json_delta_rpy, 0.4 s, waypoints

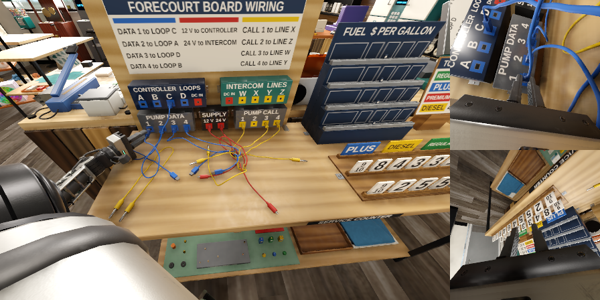R 445 -330 242, 64 0 -77, 0 100 0, 27. L 390 602 62, 100 -2 0, 0 0 -100, 13. Base. Head 32 43. Camera 111 43 471, 62 38 -68, 52 -85 0

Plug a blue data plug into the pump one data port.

{"right": {"position": {"x": -0.1, "y": 0.0, "z": -0.2}}, "left": {"position": {"x": 16.5, "y": 9.6, "z": -2.1}, "rotation": {"roll": 0.0, "pitch": 0.0, "yaw": 0.5}, "grip": 0.00}, "head": {"pan": -0.1, "tilt": 0.0}}
